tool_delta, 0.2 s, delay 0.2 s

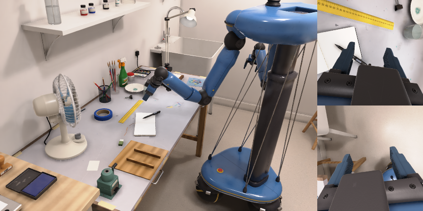R 758 799 2095, -2 90 43, 94 16 -30, 80. L -52 750 1490, -35 81 47, 36 -35 87, 63. Base. Camera 1660, 1 48 87, 100 -2 0

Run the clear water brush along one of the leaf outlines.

R500500499500500500500 L500499500500500500500 B460571500
